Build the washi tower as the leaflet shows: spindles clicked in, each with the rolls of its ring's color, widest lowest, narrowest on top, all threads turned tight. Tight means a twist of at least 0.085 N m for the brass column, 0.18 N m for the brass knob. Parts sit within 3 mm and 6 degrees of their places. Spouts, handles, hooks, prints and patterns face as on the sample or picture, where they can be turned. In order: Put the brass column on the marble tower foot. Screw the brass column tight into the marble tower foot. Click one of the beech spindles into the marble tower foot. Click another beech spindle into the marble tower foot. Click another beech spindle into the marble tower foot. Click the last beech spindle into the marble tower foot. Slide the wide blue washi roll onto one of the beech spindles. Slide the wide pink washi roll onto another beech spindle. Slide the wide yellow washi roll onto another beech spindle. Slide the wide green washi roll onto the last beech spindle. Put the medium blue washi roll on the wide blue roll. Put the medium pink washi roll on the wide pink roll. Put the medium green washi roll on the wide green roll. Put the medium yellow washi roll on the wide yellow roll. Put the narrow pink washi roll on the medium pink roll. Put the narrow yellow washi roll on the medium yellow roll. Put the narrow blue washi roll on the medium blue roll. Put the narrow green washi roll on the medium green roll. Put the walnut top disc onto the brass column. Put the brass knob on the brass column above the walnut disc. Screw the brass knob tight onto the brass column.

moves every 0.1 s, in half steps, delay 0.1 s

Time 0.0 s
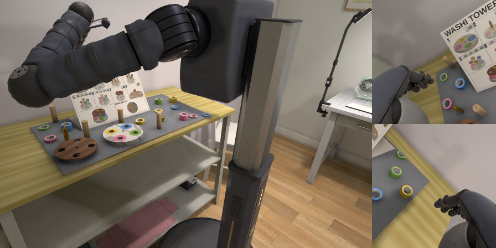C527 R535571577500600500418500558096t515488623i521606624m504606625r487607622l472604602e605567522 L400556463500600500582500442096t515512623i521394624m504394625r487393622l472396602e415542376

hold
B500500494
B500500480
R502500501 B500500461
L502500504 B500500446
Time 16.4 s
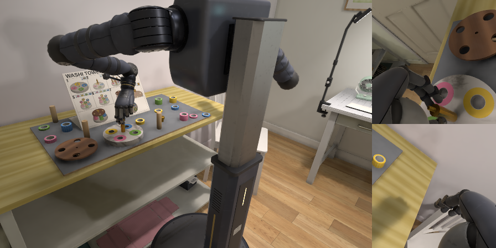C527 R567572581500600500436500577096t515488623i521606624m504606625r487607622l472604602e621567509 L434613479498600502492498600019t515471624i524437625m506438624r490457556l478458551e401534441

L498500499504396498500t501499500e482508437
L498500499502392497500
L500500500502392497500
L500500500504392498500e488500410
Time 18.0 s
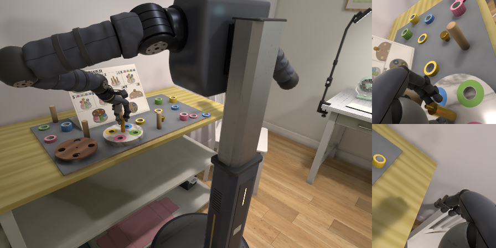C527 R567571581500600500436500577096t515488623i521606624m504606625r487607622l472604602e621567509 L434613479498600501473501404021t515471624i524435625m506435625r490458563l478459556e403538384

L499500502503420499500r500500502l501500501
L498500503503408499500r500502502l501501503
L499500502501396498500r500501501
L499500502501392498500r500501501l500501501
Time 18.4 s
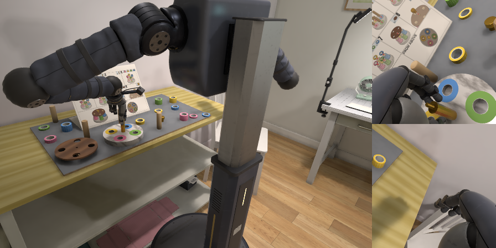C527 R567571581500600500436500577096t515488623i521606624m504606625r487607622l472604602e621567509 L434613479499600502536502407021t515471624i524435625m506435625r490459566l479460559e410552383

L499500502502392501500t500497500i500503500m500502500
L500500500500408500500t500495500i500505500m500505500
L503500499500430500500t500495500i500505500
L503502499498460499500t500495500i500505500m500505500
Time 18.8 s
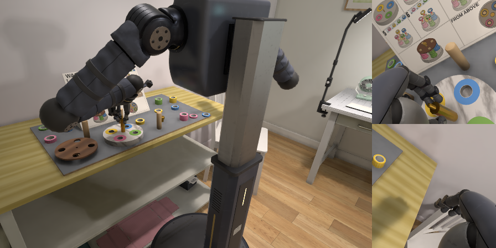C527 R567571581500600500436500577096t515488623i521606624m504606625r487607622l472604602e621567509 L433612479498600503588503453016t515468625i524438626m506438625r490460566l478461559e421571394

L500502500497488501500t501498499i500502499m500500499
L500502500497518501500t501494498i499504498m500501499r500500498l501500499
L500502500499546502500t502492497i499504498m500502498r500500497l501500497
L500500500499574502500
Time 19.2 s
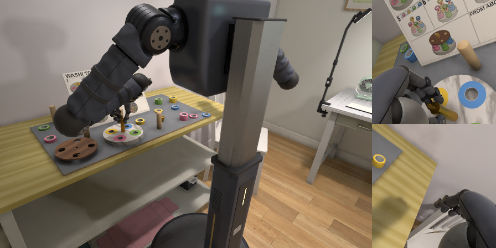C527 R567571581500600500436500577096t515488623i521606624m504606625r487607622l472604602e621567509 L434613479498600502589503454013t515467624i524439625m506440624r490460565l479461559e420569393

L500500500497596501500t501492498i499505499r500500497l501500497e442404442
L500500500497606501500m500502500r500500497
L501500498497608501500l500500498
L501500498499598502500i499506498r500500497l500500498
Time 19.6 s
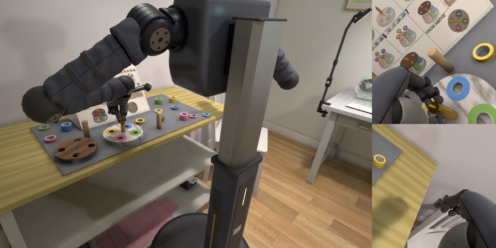C527 R567571581500600500436500577096t515488623i521606624m504606625r487607622l472604602e621567509 L433613479498600501538502408012t515466624i524438626m506440624r491460561l479461555e409549382

L503500499500586500500
L503502499498578499500m500503499r499500497l500499498
L501500498498572499500e472454525
L501500498498570499500
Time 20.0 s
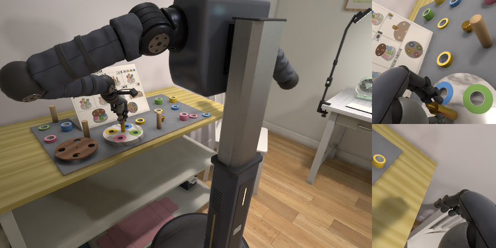C527 R567571581500600500436500577096t515488623i521606624m504606625r487607622l472604602e621567509 L433613479497600501477501403012t514466624i524439625m506440625r490460558l479460553e403538384

L501502498499568502500r500499499l500499499
L501502498499572502500t501494498
L501500498497578501500t501495499i499505499m500502499r500498499l500499499
L504500498497582501500t501494498
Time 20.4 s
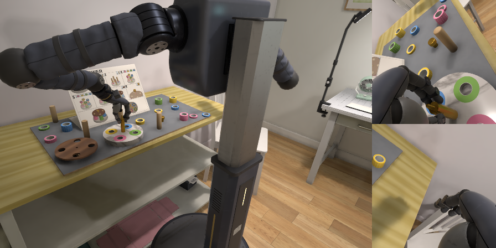C527 R567571581500600500436500577096t515488623i521606624m504606625r487607622l472604602e621567509 L433613479497600502431500427012t515466624i524439625m506440625r490459557l478459552e400536392

L504500498497594501500t502493498m500503499
L502500497497604501500t502492498r500499499
L502500497497610501500e495516596
L502500497496610502500r500499499
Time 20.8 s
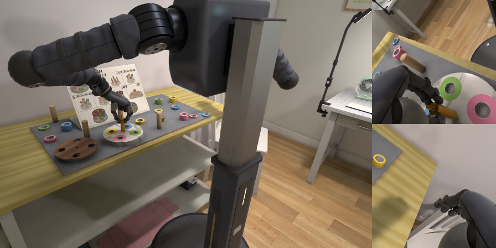C527 R567572581500600500436500577096t515488623i521606624m504606625r487607622l472604602e621567509 L433613480498600503401499490012t514467624i523440625m506440625r490458556l478459551e398540408

L502500497497610505500
L502500497497610505500e507502594
L502500497498610503500e508486592
L499500497496610502500
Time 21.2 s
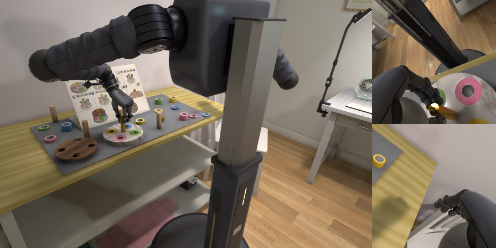C527 R567572581500600500436500577096t515488623i521606624m504606625r487607622l472604602e621567509 L434613480498600503424497565012t515468625i523440625m506441624r490457556l478459551e399540428

L499500497497610505500
L500500496497606505500e512488560
L499500497498586503500e508478547
L499500497498562503500e505470538
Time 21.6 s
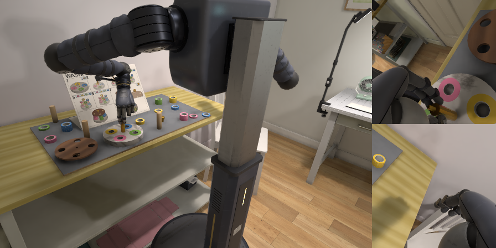C527 R567572581500600500436500577096t515488623i521606624m504606625r487607622l472604602e621567509 L434613480499600502492498600012t516468625i523440625m506442624r490457556l478459551e402537441

L499500497501534503500t500489497i500503499m500500499
hold
L499500497500502500500
Lt501490497m500501500
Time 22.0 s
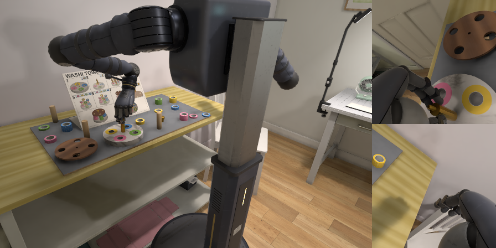C527 R567572581500600500436500577096t515488623i521606624m504606625r487607622l472604602e621567509 L434613480498600502513498599012t515468625i524440625m506441624r490457556l478459551e402535444

hold
Lt500492498i500502499
Lt500498500i500501500m500500499
L499502497502500501500t500501500i500499500m500499500
Lt500502500i500498500m500497500
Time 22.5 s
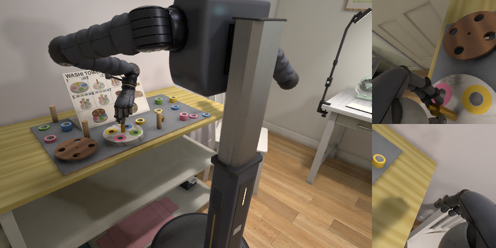C527 R567571581500600500436500577096t515488623i521606624m504606625r487607622l472604602e621567509 L434613479499600502514498599014t515469625i524440625m506441624r490457556l478459551e402535444

L501502498502496501500t500503500i500496500m500496500
L500500500500474500500m500498500
L500500500501448498500
L499500502503422499500t500501499i500499500r500500501e489506465
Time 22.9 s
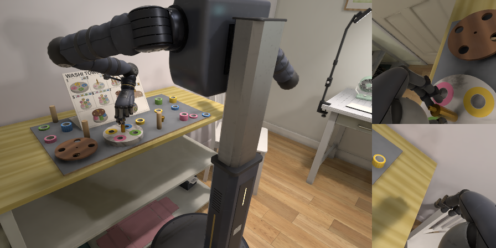C527 R567572581500600500436500577096t515488623i521606624m504606625r487607622l472604602e621567509 L434613479498600502495498600020t515472625i524436625m506438624r490457556l478459551e402536441

L498500499503402499500i500499500m500498501r500501502l501502503
L498500499502394497500t500500499r500502506l501502506
L498500499502392497500t500499500m500497501r500501504e484504427
L500500500504392498500l500500502
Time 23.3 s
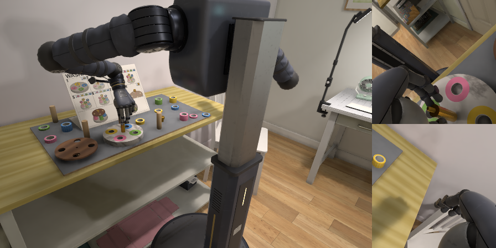C527 R567571581500600500436500577096t515488623i521606624m504606625r487607622l472604602e621567509 L434613479498600502427497569022t515472624i524435625m506436625r490459561l479461556e399537429

L500500500504392498500r500502503l500500502
L500500500504392498500r500502504e492496403
L498500499504392498500
L500498500504390498500r500500502l500500502
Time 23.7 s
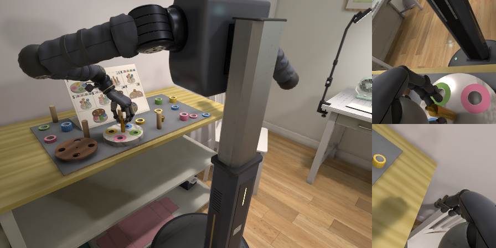C527 R567572581500600500436500577096t515488623i521606624m504606625r487607622l472604602e621567509 L433613479498600502400498495022t515472624i524435625m506435625r490461564l479461558e397537409

L501498498504394498500r500499501e506478412
L501500498504408498500r500499501
L500500500503420499500
L502500501503426499500
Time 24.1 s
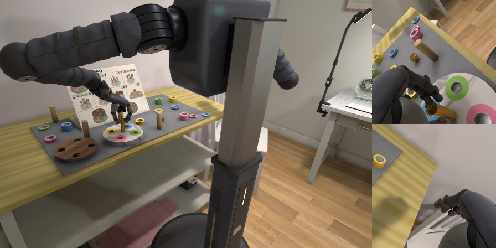C527 R567571581500600500436500577096t515488623i521606624m504606625r487607622l472604602e621567509 L433613479498600501427499431022t515472624i524435625m506435625r490460566l478461559e398533394

L503500499504430498500e514506455
L504500498502432497500e521526454
L503498499501432498500e528542459
L500498500503428499500e534552460
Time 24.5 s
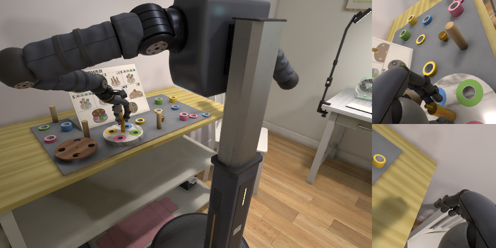C527 R567571581500600500436500577096t515488623i521606624m504606625r487607622l472604602e621567509 L434613479498600501470501405022t515472624i524435625m506435625r490460566l478461560e403537385

L500500500503422499500
L500502500501416498500
L499500502503406499500
L499500502503396499500
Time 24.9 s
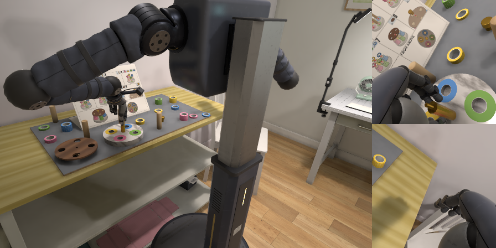C527 R567571581500600500436500577096t515488623i521606624m504606625r487607622l472604602e621567509 L434613479499600502532502405022t515472624i524435625m506435625r490460566l478461560e410550382

L499500502501390498500
L500500500500394500500t500495500i500505500m500504500
L503500499500414500500
L503502499500440500500t500495500i500505500m500504500e539556550
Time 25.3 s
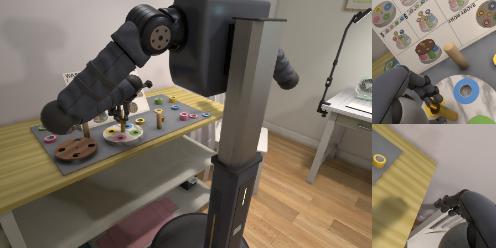C527 R567571581500600500436500577096t515488623i521606624m504606625r487607622l472604602e621567509 L433613479498600503587503451015t515468624i524438626m506438625r490460566l478461560e422571391

L502502501497470501500t500496500i499500500m500504500
L500502500497498501500t501497499i499502499m500501500
L500502500497526501500t501493498i499505499m500502499r500500498l501500498
L500502500499552502500t501494498m500501499r500500497
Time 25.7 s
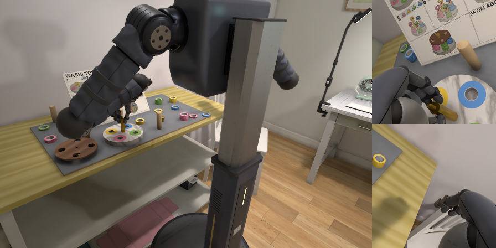C527 R567571581500600500436500577096t515488623i521606624m504606625r487607622l472604602e621567509 L434613479498600502590503456013t515467624i524439626m506440625r490460565l479461559e423573394

L500502500499580502500t501494498i499505499l501500497
L500502500497600501500t501493498i499505498m500501499r500500497
L500502500497608501500t501492498m500502499r500500497l500500498
L501502498497608501500r500500497l500500498e451396469
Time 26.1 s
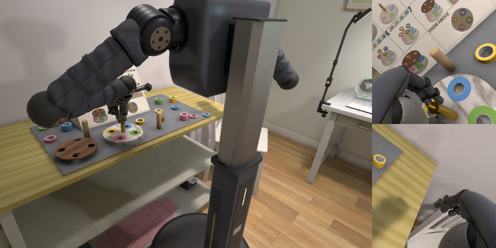C527 R567571581500600500436500577096t515488623i521606624m504606625r487607622l472604602e621567509 L433613479497600501542502409012t515466624i524439625m506440624r490460562l479461556e412555383

L501500498498596499500r500500497l500499498
L501500498498582499500r500500497l500499498
L503500499500574500500
L503500499500570500500r499499498l500499498
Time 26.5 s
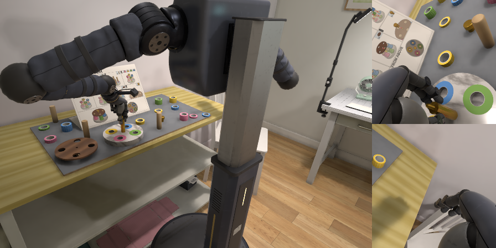C527 R567571581500600500436500577096t515488623i521606624m504606625r487607622l472604602e620567509 L433613479497600502479501402012t514466624i524439625m506440625r491460558l479460553e405541383

L501500498500570500500t502494498l500499498e478472528
L501500498497570501500
L503500499497574501500t502495498m500502499r500498499
L503500499497582501500t501496499i499505499
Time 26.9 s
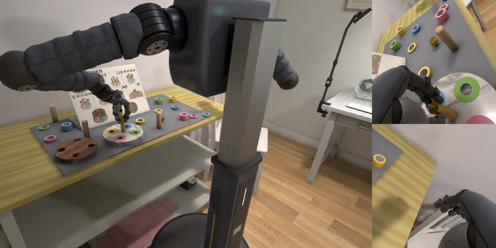C527 R567572581500600500436500577096t515488623i521606624m504606625r487607622l472604602e621567509 L433613479497600502433499425012t515466624i524439625m506440624r490459557l478459552e401537390

L503500499499590502500i499504499m500501500
L504500498499600502500t502494499r500499501
L502500497497606501500r500500501l500500501e493516587
L501500498496608502500
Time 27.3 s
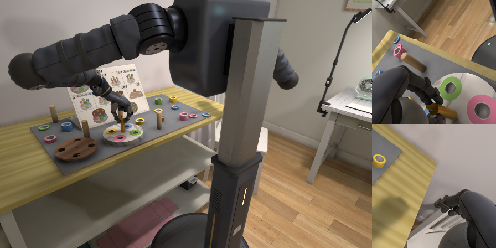C527 R567571581500600500436500577096t515488623i521606624m504606625r487607622l472604602e621567509 L433613480498600503401498488012t514467624i523440625m506440625r490457557l478459552e399541405

L503500499496610502500t502492498i500503499
L502500497498610503500t502491497i500504499m500501499r500500499l501500499
L502500497498610503500r500499499e506492593
L502500497498610503500l500500499
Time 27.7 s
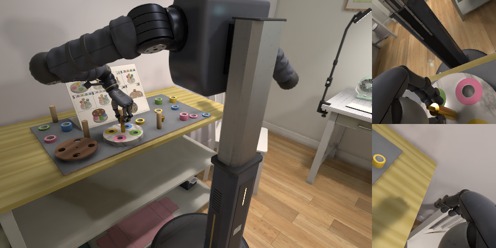C527 R567572581500600500436500577096t515488623i521606624m504606625r487607622l472604602e621567509 L434613480499600503423497564012t515468624i524441625m506441624r490457557l479459552e400542425

L502500497497610505500i499502499e511486577
L502500497497608505500
L501500498498598503500r500500499e509468562
L499500497499578502500t500490497i500503499e505464548
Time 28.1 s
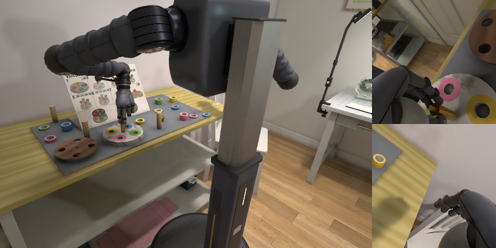C527 R567571581500600500436500577096t515488623i521606624m504606625r487607622l472604602e621567509 L434613480499600502490498599012t516468624i523440625m506441624r490457556l478459551e402538440

L499500497499552502500m500501500e503470533
L500498496499524502500
hold
L499500497502500501500
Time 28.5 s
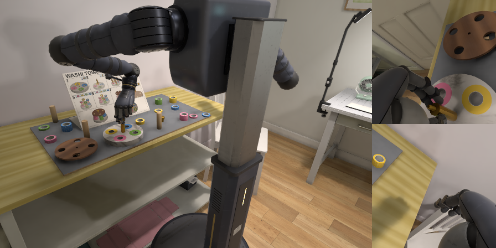C527 R567572581500600500436500577096t515488623i521606624m504606625r487607622l472604602e621567509 L434613480498600501514499599012t516468624i524440625m506441624r490457556l478459551e402534444

Lt499491497
hold
Lt500495499i500502500
L501500498t500499500i500500501
Lt500501500i500498500m500498500
Lt500502500i500497500m500497500
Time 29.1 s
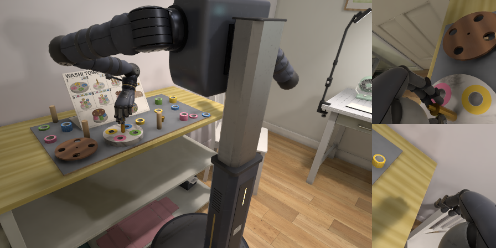C527 R567571581500600500436500577096t515488623i521606624m504606625r487607622l472604602e621567509 L434613479498600502514499599014t516469624i524440626m506441624r490457556l478459551e402534444

L501502498502488501500i500497499m500497500
L500502500501466498500t500501500m500498500
L500500500501438498500i500499500
L498500499503412499500
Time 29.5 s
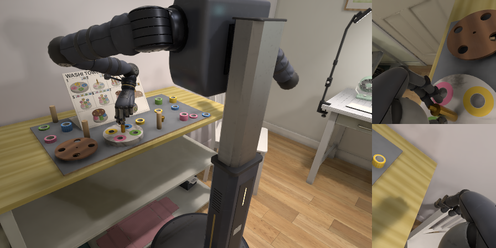C527 R567571581500600500436500577096t515488623i521606624m504606625r487607622l472604602e621567509 L434613479498600502497498600019t516471624i524437625m506438624r490457556l478459551e401536441

L498500499504398498500i500499500m500499500r500501502l500500501e484506443
L498500499502392497500
L500500500502390497500
L500500500504392498500m500499501r500500502l501502502e487504414
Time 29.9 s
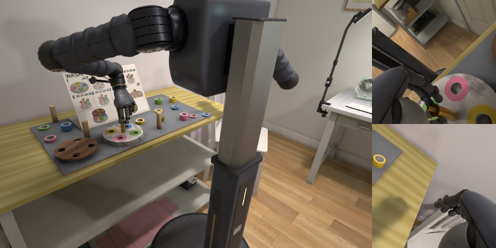C527 R567571581500600500436500577096t515488623i521606624m504606625r487607622l472604602e621567509 L434613479498600501429497570020t516472624i524436625m506437624r490458558l478459552e398538427

L498500499504392498500
L498500499504390498500r500500503l501501504e494490404
L498500499504390498500t499500500m500499500r499500503
L500498500504392498500i500499501r499500503l500500503
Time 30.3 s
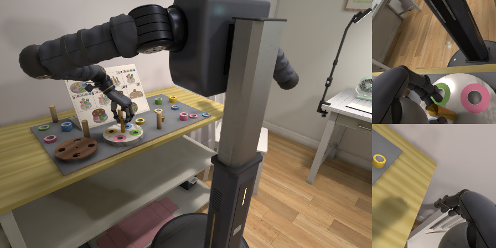C527 R567571581500600500436500577096t515488623i521606624m504606625r487607622l472604602e621567509 L433613479498600501400498496021t516471624i524436625m506436625r490458560l479460555e397536407

L501498498504400498500r500500502l500501503
L501500498504412498500r500500502
L500500500503422499500r500500502l501500502
L502500501503428499500
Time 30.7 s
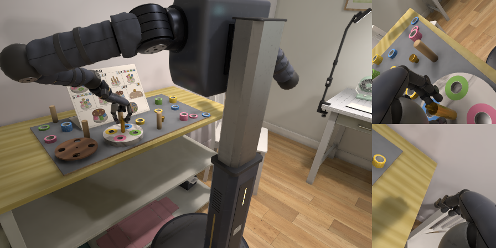C527 R567571581500600500436500577096t515488623i521606624m504606625r487607622l472604602e621567509 L433613479498600501427499432022t515472624i524435626m506435625r490458563l478461558e399533392

L504500500503432499500r500501501e515512460
L503500499502432497500r500501501e523530460
L501500498501430498500e529544461
L500500500503426499500r500501501e534554465
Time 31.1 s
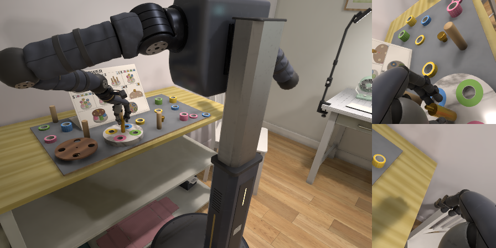C527 R567571581500600500436500577096t515488623i521606624m504606625r487607622l472604602e621567509 L434613479498600501469501405022t515472624i524435626m506435625r490459565l479461559e403539384

L500500500503420499500
L497500501503412499500
L498498503503402499500
L499498502503392499500
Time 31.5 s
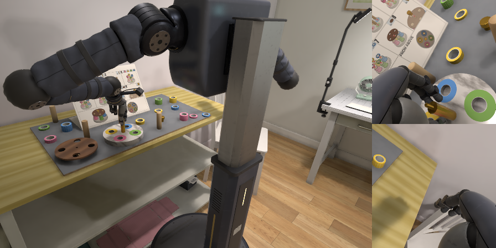C527 R567571581500600500436500577096t515488623i521606624m504606625r487607622l472604602e621567509 L434613479499600502530502405022t515472624i524435626m506435625r490460566l479461559e411553382

L500500500501390498500
L500500500500402500500t500495500i500507500m500504501
L502500501500424500500
L503502499498452499500t500495500i500506499m500505500e532544543
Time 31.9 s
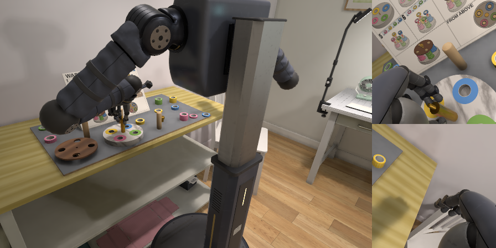C527 R567571581500600500436500577096t515488623i521606624m504606625r487607622l472604602e621567509 L433613479498600503587503450017t515469625i524438626m506437626r490460566l479461559e423573392

L501502498497480501500t500499499m500501499
L500502500497508501500t501495498i499505498m500502498r500500499l500500499
L500502500497536501500t502492497i498506498m500503498r500500497l500500497
L500500500499564502500t502494499i499505499m500502500
